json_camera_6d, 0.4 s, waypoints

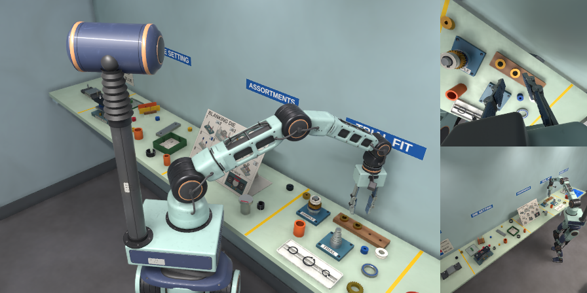R 528 231 1463, -1 84 54, 100 0 3, 49. Base. Camera 1089, 0 -85 -53
{"arm": {"position": [0.528, 0.231, 1.463], "rotation": [-0.023, -0.539, 0.842, 1.000, -0.002, 0.026], "gripper": 0.049}, "base": [0.000, 0.000, 0.000]}

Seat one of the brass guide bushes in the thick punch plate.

{"arm": {"position": [0.530, 0.290, 1.497], "rotation": [-0.014, -0.539, 0.842, 1.000, -0.012, 0.009], "gripper": 0.049}, "base": [0.000, 0.000, 0.000]}
